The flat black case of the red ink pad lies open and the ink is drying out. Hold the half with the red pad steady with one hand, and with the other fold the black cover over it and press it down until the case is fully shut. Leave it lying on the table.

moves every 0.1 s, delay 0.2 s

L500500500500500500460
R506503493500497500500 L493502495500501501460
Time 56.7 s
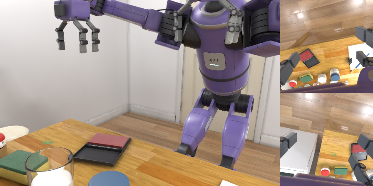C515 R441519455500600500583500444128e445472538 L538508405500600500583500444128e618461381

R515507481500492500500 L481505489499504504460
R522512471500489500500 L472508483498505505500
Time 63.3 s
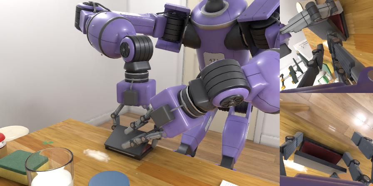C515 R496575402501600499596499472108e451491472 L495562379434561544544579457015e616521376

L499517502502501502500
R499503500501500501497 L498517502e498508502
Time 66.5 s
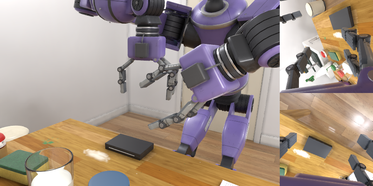C515 R502546413500600500596500472128e450476479 L507538371432556548539582459080e625512375

done
